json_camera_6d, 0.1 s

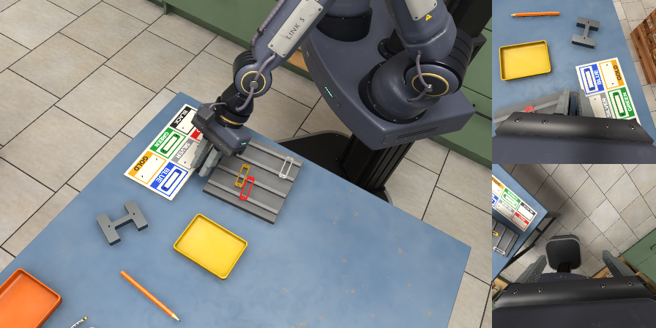R -71 -454 936, -11 56 82, -32 -80 50, 110. L -92 5 899, -46 75 48, -68 -64 35, 16. Camera 811, 11 -56 -82
{"right": {"position": [-0.071, -0.454, 0.936], "rotation": [-0.941, 0.210, -0.266, -0.321, -0.803, 0.501], "gripper": 0.110}, "left": {"position": [-0.092, 0.005, 0.899], "rotation": [-0.568, 0.171, -0.805, -0.683, -0.643, 0.346], "gripper": 0.016}}

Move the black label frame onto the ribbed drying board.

{"right": {"position": [-0.071, -0.454, 0.936], "rotation": [-0.941, 0.210, -0.267, -0.321, -0.803, 0.501], "gripper": 0.110}, "left": {"position": [-0.075, 0.013, 0.898], "rotation": [-0.469, 0.252, -0.846, -0.788, -0.553, 0.272], "gripper": 0.013}}
